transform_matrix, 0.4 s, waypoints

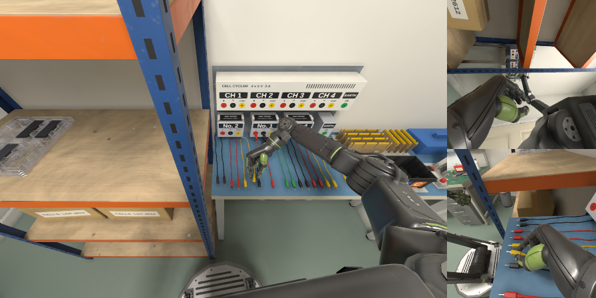R 438 -186 39, -62 17 -76, 37 92 -10, 0, tips 15 36 124, 17 57 125, 6 44 64, -10 42 57, -22 41 52. L 70 212 47, -6 -75 66, -96 22 15, 10, tips 15 -34 125, 21 -59 126, 4 -59 126, -13 -60 122, -28 -62 109. Base. Head -9 49. Camera 99 -11 608, 65 -10 -75, -15 -99 0
right matrix: -0.689 0.371 -0.622 0.438 0.343 0.924 0.171 -0.186 0.638 -0.095 -0.764 0.039; gripper: 0.000; thumb: 0.015 0.036 0.124; index: 0.017 0.057 0.125; middle: 0.006 0.044 0.064; ring: -0.010 0.042 0.057; little: -0.022 0.041 0.052
left matrix: 0.258 -0.964 -0.061 0.070 0.631 0.216 -0.745 0.212 0.732 0.154 0.664 0.047; gripper: 0.010; thumb: 0.015 -0.034 0.125; index: 0.021 -0.059 0.126; middle: 0.004 -0.059 0.126; ring: -0.013 -0.060 0.122; little: -0.028 -0.062 0.109
base: 0.000 0.000 0.000
head: -0.149 0.848

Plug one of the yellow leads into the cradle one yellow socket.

right matrix: -0.279 0.847 -0.452 0.449 0.724 0.495 0.480 -0.208 0.631 -0.193 -0.751 0.063; thumb: 0.016 0.046 0.121; index: 0.018 0.047 0.122; middle: 0.006 0.045 0.063; ring: -0.010 0.043 0.056; little: -0.021 0.041 0.051
left matrix: 0.258 -0.964 -0.061 0.069 0.631 0.216 -0.745 0.211 0.731 0.154 0.664 0.047; little: -0.028 -0.061 0.109
